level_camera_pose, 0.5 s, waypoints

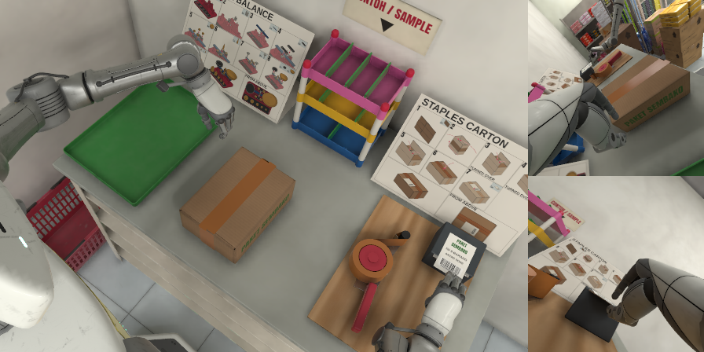R 532 1111 364, 48 52 71, 29 -85 43, 5, tips 16 35 133, 17 64 135, 7 47 80, -11 44 70. L -67 1026 740, 0 100 1, -79 -1 61, 17, tips 15 -28 134, 17 -74 135, 7 -47 80, -11 -43 71. Base. Camera 2024, 6 86 51, 100 -6 0
R633778341548552571529415543005t500500500i500500500m500500500r500500500 L483756435500600501421499561017t500500500i500500500m500500500r500500500 B500500500

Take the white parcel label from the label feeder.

R637779346549550571528413542009t500498501i499505501m499500501r500500501 L483756435500600500421499561016t500501500i499500500
